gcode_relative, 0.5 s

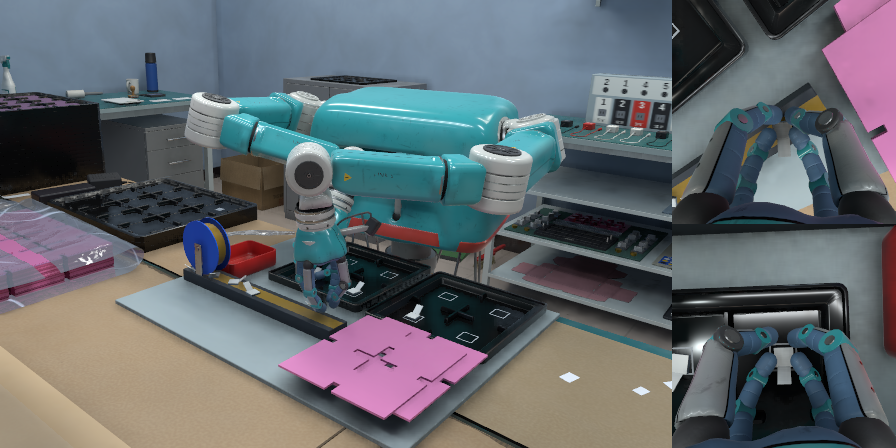R 396 -39 779, 52 -11 -85, -73 -57 -38, 21, tips 0 -16 123, 13 0 123, 0 18 122, -18 0 122. L 541 87 808, -10 10 -99, 1 99 10, 16, tips 0 11 124, 12 0 124, 0 -19 124, -16 0 124. Base. Camera 1293 535 1219, -82 -48 -31, -51 86 2

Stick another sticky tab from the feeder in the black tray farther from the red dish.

T1 G91 G1 X0.7 Y0.7 Z25.5 A0.8 B0.2 C-1.1 S34.2
T1 M100 (thumb) 0.0 -2.7 0.0
T1 M100 (index) 3.2 0.0 0.0
T1 M100 (middle) 0.0 4.2 -0.1
T1 M100 (ring) -5.3 0.0 0.4
T2 G91 G1 X-36.4 Y87.5 Z20.8 A-0.9 B-0.5 C-22.6 S0.0
T2 M100 (thumb) 0.0 -5.1 -2.2
T2 M100 (index) -6.0 0.0 -2.8
T2 M100 (middle) 0.0 7.1 -2.6
T2 M100 (ring) 7.0 0.0 -2.7
